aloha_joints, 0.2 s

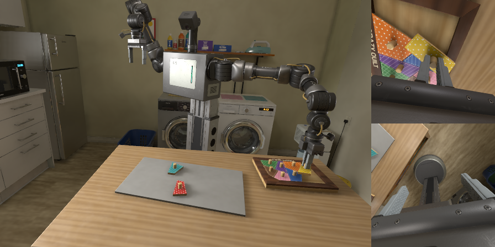R joints 161 19 -121 121 -49 55 -166, 360 -140 474, 0 0 -100, 0 -100 0, 110. L joints 84 112 -105 84 -70 5 11, 133 760 90, 0 0 -100, 78 62 0, 14. Torso joints 763. Base. Camera 1127 900 543, -72 -62 -32, -66 75 5
[1.460, 1.951, -1.825, 1.470, -1.217, 0.081, 0.199, 0.13, 2.808, 0.339, -2.106, 2.119, -0.863, 0.952, -2.899, 1.00, 0.763, 0.000, 0.000, 0.000]

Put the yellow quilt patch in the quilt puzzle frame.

[1.503, 1.968, -1.868, 1.418, -1.222, 0.078, 0.285, 0.00, 2.799, 0.339, -2.106, 2.127, -0.859, 0.939, -2.893, 1.00, 0.767, 0.000, 0.000, -0.001]
